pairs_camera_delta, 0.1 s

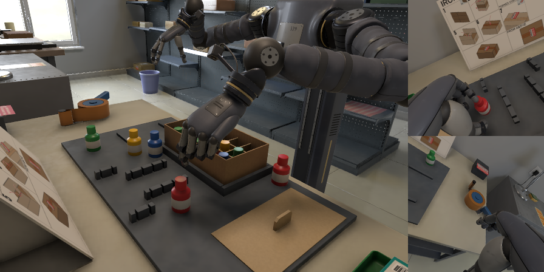R -132 -292 1120, -3 91 41, -91 15 -38, 96, tips 15 -12 123, 21 106 124, 4 106 125, -13 107 122, -28 104 102. L -16 39 566, -19 80 57, 73 -28 62, 21, tips 15 -22 124, 15 -72 125, 6 -43 74, -10 -39 64, -22 -40 57. Base. Camera 386, 3 -91 -41

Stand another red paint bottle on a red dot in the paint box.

R: position x=+0 y=+0 z=+0 | L: position x=-24 y=+19 z=-18 rotation rx=+2.0 ry=+2.4 rz=+4.6 grip=+1 thumb thumb_x=+0 thumb_y=+0 thumb_z=+0 index index_x=+0 index_y=+0 index_z=+0 middle middle_x=+0 middle_y=+0 middle_z=+0 ring ring_x=+0 ring_y=-1 ring_z=+2 little little_x=+0 little_y=+0 little_z=+2 | base forward=+0 left=+0 turn_left=+0.0
